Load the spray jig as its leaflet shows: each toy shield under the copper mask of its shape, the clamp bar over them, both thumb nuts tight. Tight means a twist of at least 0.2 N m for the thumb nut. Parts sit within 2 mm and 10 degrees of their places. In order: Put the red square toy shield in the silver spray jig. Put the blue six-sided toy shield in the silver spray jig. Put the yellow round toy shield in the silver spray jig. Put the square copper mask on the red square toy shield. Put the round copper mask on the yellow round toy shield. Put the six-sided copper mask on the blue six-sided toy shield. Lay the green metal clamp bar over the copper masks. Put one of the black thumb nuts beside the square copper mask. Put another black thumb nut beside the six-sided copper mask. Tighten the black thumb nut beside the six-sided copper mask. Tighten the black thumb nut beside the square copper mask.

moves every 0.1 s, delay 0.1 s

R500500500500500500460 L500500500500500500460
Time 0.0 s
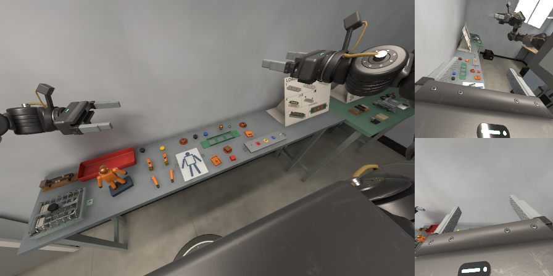C548 R555539367443515581582501558110e645562301 L429570339597507523523495403110e361580258

R497508502498499499460 L508504498498500503460
R491521504494497498460 L520512495494500507460
R484535506489495497460 L532520491491499511460
R478545506486493496462 L538526488489499514460
R474550504485492494500 L540528485488498516500
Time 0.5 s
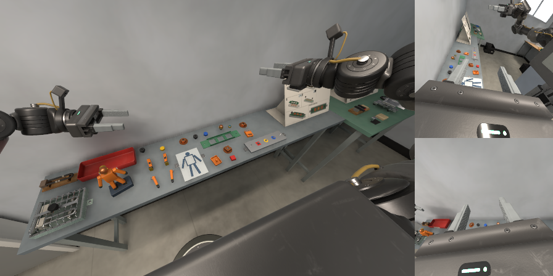C548 R551549368440525576579505561059e645560300 L438576336596520522525489404060e362580259

R474550501486492493500 L537528483489497516500
R474548498487491492500 L533528481490497516500
R472549495486490491500 L531530480490496516500
R473550494486489490500 L531531479491495517500
R476550491487489488500 L530533478492494518500
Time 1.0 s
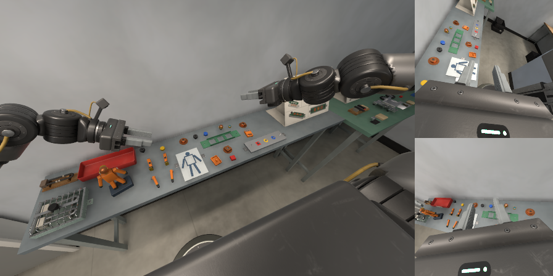C548 R537574369435550557571510570042e640526302 L456591327584549521535479409042e366580265

R482546489489490487500 L526532476493494519500e510487519
R487543487490491486500 L522532474493493518500e510476521
R492542487490492485500 L519532472494492518500e513472524
R498541488491492484500 L517533472495492518500e519472528
R506539491492493483500 L513534472496491519500e524468532
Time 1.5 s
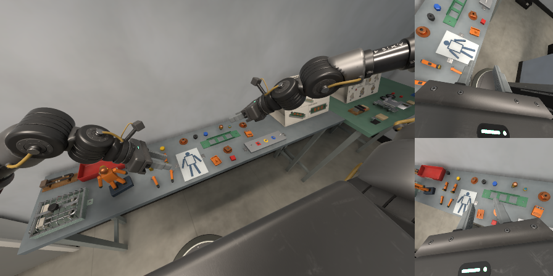C548 R530597363443574536561509579042e621512319 L468607314562575523552483416042e371573275

R513535493493494483500 L510533471497491519500e533461536
R518534493493496483500 L506533471498491518500e540460536
R521536494494497484500 L503535472498491516500e545460536
R519536497496498487500 L500536478499492512500e543472528
R512534499498499492500 L499535487499495507500e528493518
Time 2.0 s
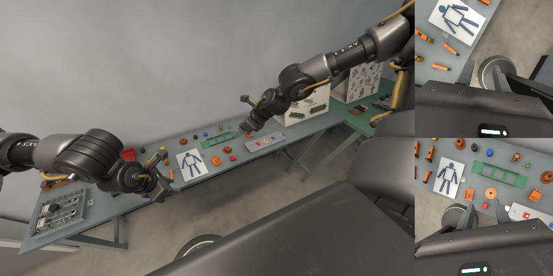C548 R538616360464591522556502583042e605507329 L472625300532591527568498426042e388555292

R505523500 L499525495e511506506
R501512499 L499513498e501509500
R499502499 Le500503499
hold
hold
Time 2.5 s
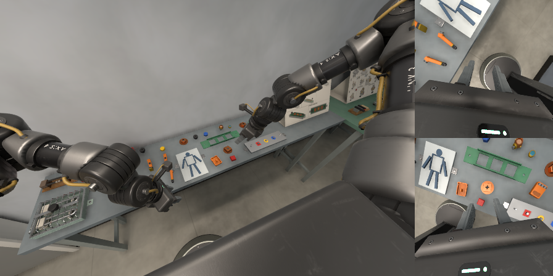C548 R540624360469593521556500583042e601512334 L472634298528592528570500428042e396555296

hold
hold
hold
R502499501500501500500 L500500499
R506497503501502499500
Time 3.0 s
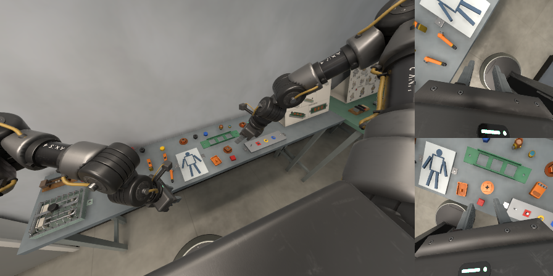C548 R540624360469593521556500583042e601512333 L472634298528592527570500428042e396555296

R511495505501503499500
R515494506502503499500
R519493508502504499500
R523491510503506499500
R528489511503507499500e518493484 L500500500
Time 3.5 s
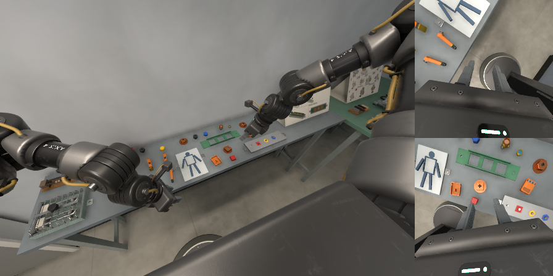C548 R547621363471592525560497580042e605510330 L472634298528592527570500428042e395555296

R532488510503508499500
R534488509503508499500
R536488508504509499500
R539489507503510499500
R539491504503511500500
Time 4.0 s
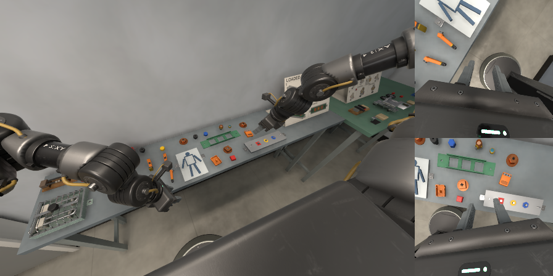C548 R564615368477591535571492570042e617508320 L472634298528592527570500428042e395555296

R539493501502511501500
R538496498502511502500
R535499496501510503500
R531503494500510503500e527517474
R525507492499509504500e525522477
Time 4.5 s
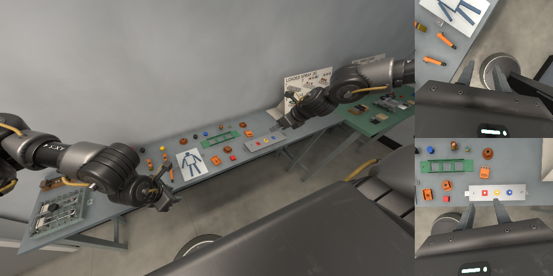C548 R583613367480589541583493555042e632513306 L472634298528592527570500428042e395555296

R519511491498508505500e524527479
R513514490498507506500e522532481
R506517489497506506500e520534484
R499519489497504507500e516538489
R491519490497502507500e512539494
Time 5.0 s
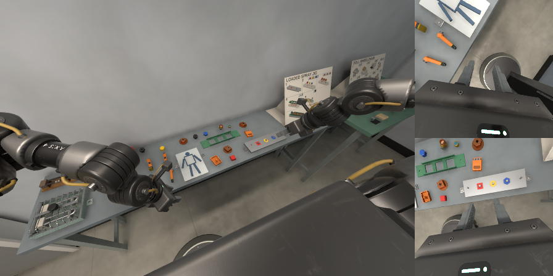C548 R590619362476588540589504545042e644527295 L472633298528592527570500428042e395555296

R484520491496500506500e509540499
R478519492496498506500e504540504
R472518494496496506500e502540508
R468515495497494505500e497535512
R464512496497493505500
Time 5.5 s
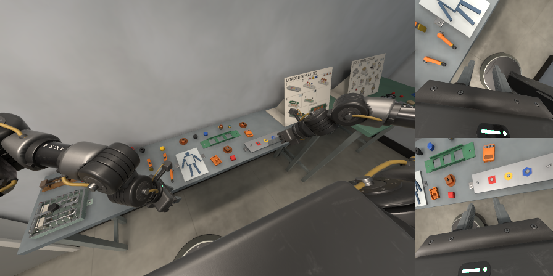C548 R580629358465587534587517546042e648547295 L472634298528592527570500428042e395555296

R462510496497492504500
R461507498498490503500e488527523
R462504498499489501500e485518526
R462500500500489500500e483511528
R464498499500489499500e482507528
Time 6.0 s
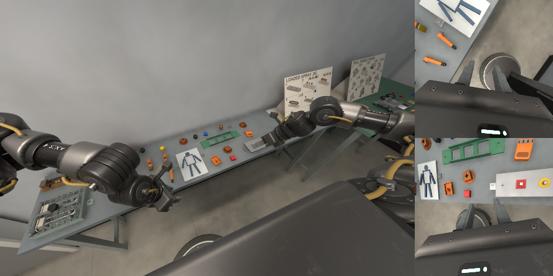C548 R561633357456587524577523559042e642561305 L472634298528592527570500428042e395555296

R467497500501488498500e480504528
R471495501502488497500e479502527
R474493502502489496500e478498527
R478492502502490496500e481494523
R481492502503490495500e481490522
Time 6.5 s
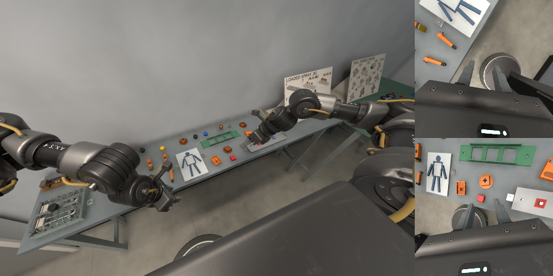C548 R546631357456588518565517574042e632562319 L472634298528592527570500428042e395555296

R484492502503491495500e483489519
R486491503503492495500e482490518
R489491504503493495500e485488515
R492492504504493495500e484488514
R494492504503494495500e488488511
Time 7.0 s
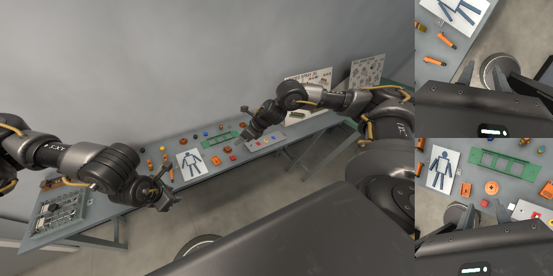C548 R538627359462591516555508583042e623557329 L472634298528592527570500428042e395555296

R495493503503496496500e489489510
R497494503502497496500e491491508
R498495502502497497500e494491505
R499496502501498498500
R499498501501499499500
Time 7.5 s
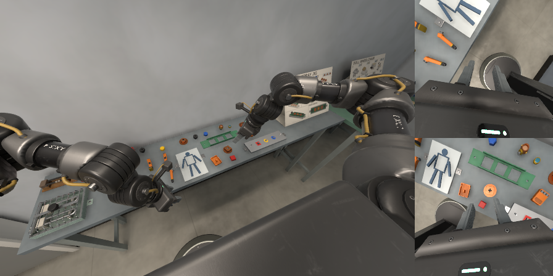C548 R537624361466593518549501587042e618552333 L472634298528592527570500428042e396555296

hold
hold
B500500498
B500500493
B500500485
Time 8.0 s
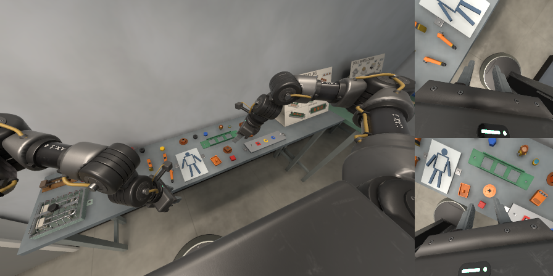C548 R537623361467593518548500587042e617552334 L472634298528592527570500428042e395555295

B500500475
B500500466
B500500457
R501500500 L501500500 B500500450
B500500443
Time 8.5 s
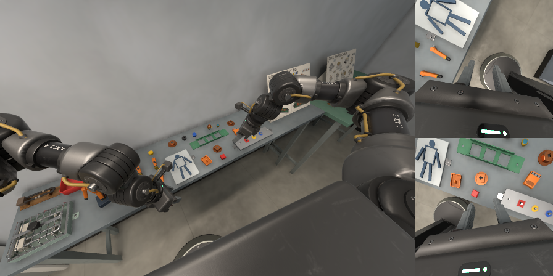C548 R537623361467593518548500587042e616552336 L472634298528592527570500428042e394555293

R501499499 B500500437
R501499499 B500500430
B500500425
R501500500 L501500500500501500500 B500500421
B500500418
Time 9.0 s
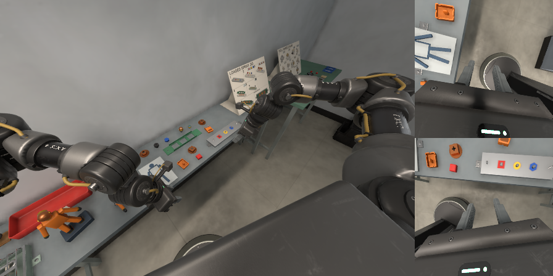C548 R537623361467593518548500587042e615552337 L472634298528592527570500428042e393555292

B500500416
B500500413
B500500412
B500500413
B500500414
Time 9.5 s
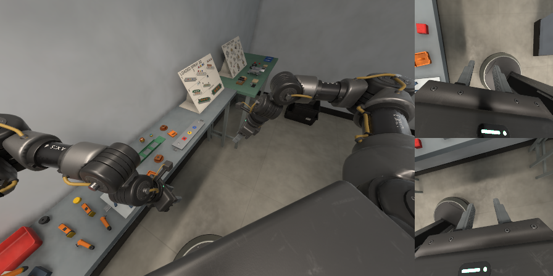C548 R537623361467593518548500587042e614552337 L472634298528592527569500428042e393556292

B500500418
B500500420
B500500424
B500500429
B500500435
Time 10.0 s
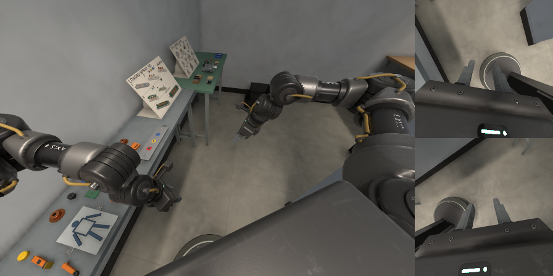C548 R537623361467593518548500587042e615552336 L472634298528592527569500428042e393556293

B500500442
B500500450
L499499499 B500500457
R498500500 B500500465
B500500474
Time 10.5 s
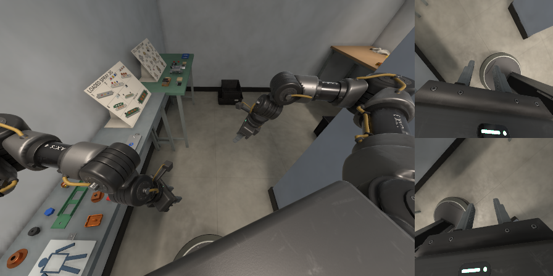C548 R537623361467593518548500587042e616552335 L472634298528592527569500428042e394556294

L499500500 B500500483
R498499500 L498500500500499500500 B500500492
B505500498
B515500501
R500501501 B528500501
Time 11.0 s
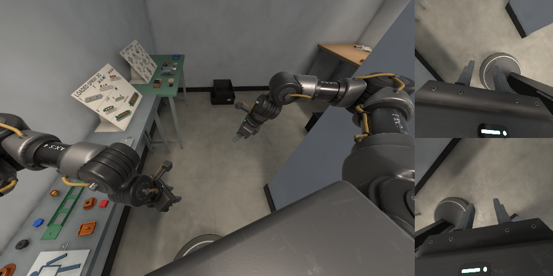C548 R536623361467593518548500587042e617552334 L471634298528592528570500428042e395555296

L499502503 B540500501
B551500500
B559500500
B564500500
B567500500
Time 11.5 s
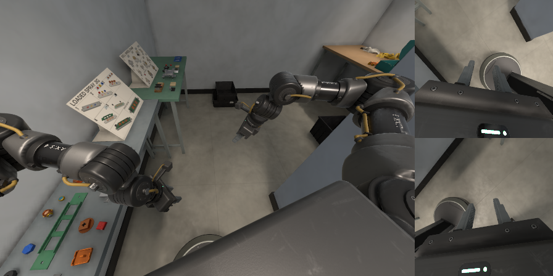C548 R536623361467593518548500587042e619552331 L472634298528592527570500428042e397555293

B568500500
B565500500
B560500500
B553500500
B543500500
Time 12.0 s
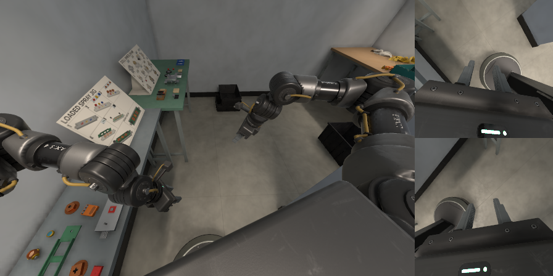C548 R537624361467593518548500587042e619552330 L472634298528592527570500428042e397555292

B531500501
B519500501
B508500502
B501500507
B499500517
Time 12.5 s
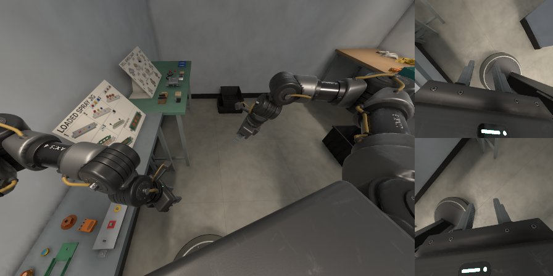C548 R537624361467593518548500587042e618552333 L472634298528592527570500428042e396555295

B499500529
R497500501 B500500539
B500500548
B500500557
L499499499 B499500564
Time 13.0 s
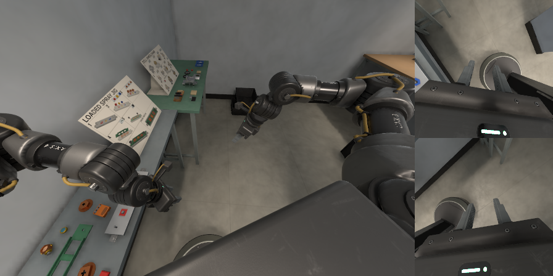C548 R536623361467593518548500587042e620552331 L472634298528592527570500428042e397555297

R499499499 L499499498 B500500571
B500500577
B500500581
B500500583
B500500584
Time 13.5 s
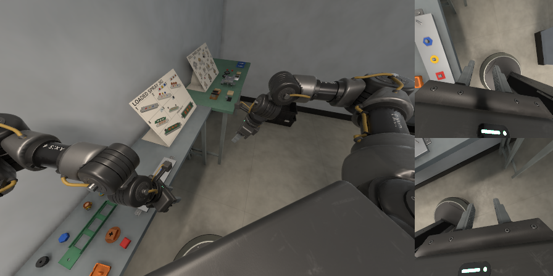C548 R536623361467593518548500587042e621552331 L471634298528592527570500428042e398555298

B500500585
B500500584
B500500580
B500500575
B500500570
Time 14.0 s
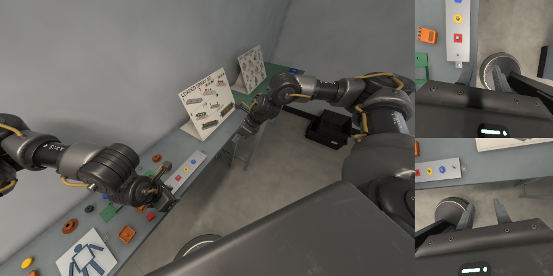C548 R536623361467593518548500587042e620552331 L471634298528592527570500428042e398555298

B500500563
B500500555
R501500500 B500500546
B500500537
L501500500 B500500526
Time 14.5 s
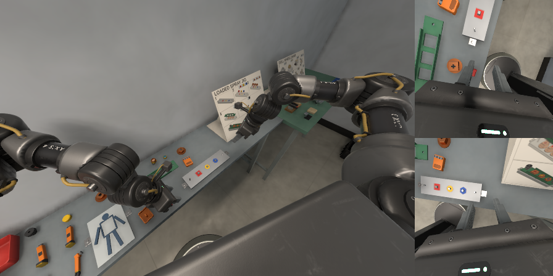C548 R536623361467593518548500587042e619552333 L471634298528592527570500428042e396555297

R501500499 B500500516
R502500499 L502500501
hold
L501500500
hold
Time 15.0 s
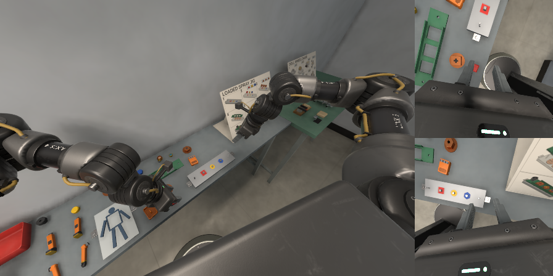C548 R536623361467593518548500587042e617552334 L472634298528592527570500428042e395555296

hold
L491504502499504501500
L484509504498509503500
L482520504497511504500
L486529502497511504500
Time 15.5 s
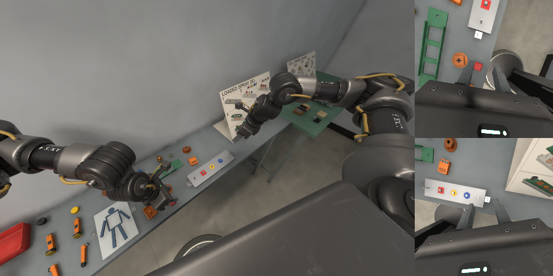C548 R536623361467593518548500587042e617552334 L468636299528593523564500423042e391557293

L492532501497509503500
L497526500498507502500
L499515499
hold
hold
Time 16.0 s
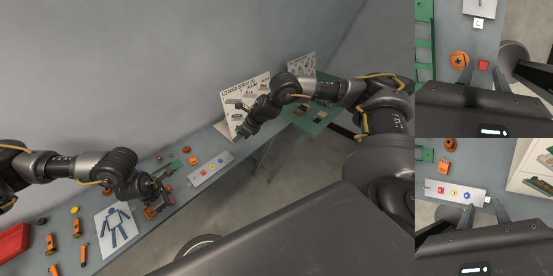C548 R536623361467593518548500587042e617552334 L465648299526595517554500416042e387568289

hold
hold
L501507501
L502514501
L502518500
L501516500
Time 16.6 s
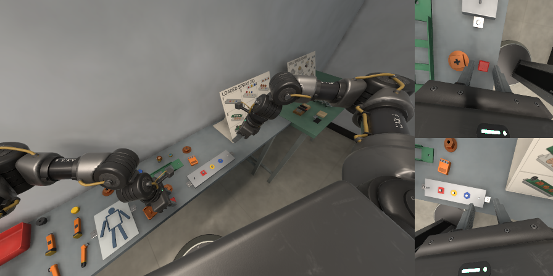C548 R536623361467593518548500587042e617552334 L465651299526595517554500416042e387571289

L500513499
L500509499500500500460
L500504500500500500460
L500501501500500500460
hold
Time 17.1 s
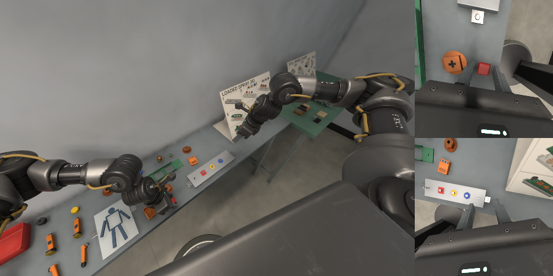C548 R536623361467593518548500587042e617552334 L465657299526595517554500416041e388576288

L500500500500500500474
hold
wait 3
L500490500
L502480501
L508470507500499500500e510469514
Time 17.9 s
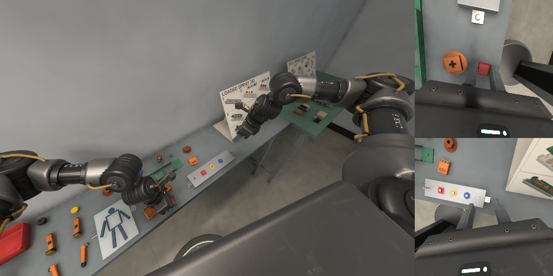C548 R536623361467593518548500587042e618552334 L465656299526595517554500416025e388575288

L515467515500498501500e519466519
L525475526500498501500e528475521
L533487533500498500500
L537496537500498500500
L537498538500498500500
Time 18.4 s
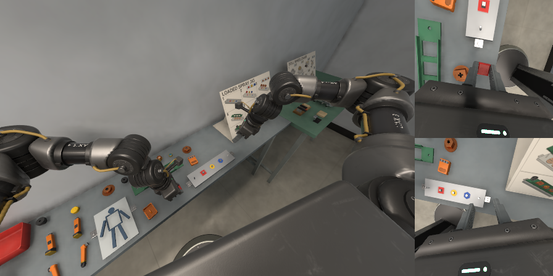C548 R536623361467593518548500587042e617551334 L475643309525595517556500417025e398563296

L537500537501498500500
L536501536501497499500
L532506533
L527512529501498500500
L517518519501498500500
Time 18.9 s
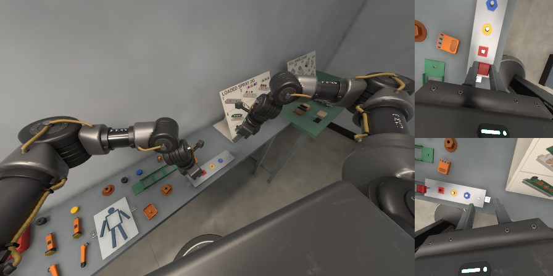C548 R536623361467593518548500587042e617551334 L493644327525595518559500420025e418563303

L509519510
L502514503
L500506500
hold
hold
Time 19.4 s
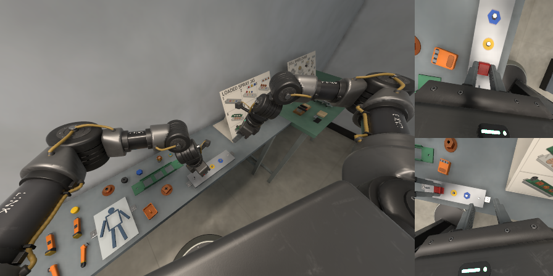C548 R536623361467593518548500587042e618551334 L498651333525595519561500421025e424568304

hold
L500501500499499500500
L500503499
L500506499
L500508500
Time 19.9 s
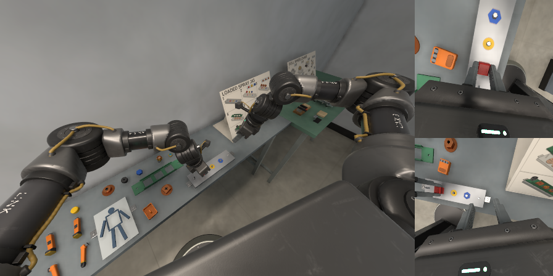C548 R536623361467593518548500587042e617551334 L498651332524595518562500421025e425569304

L500506500
L500504500500500500511
hold
hold
hold
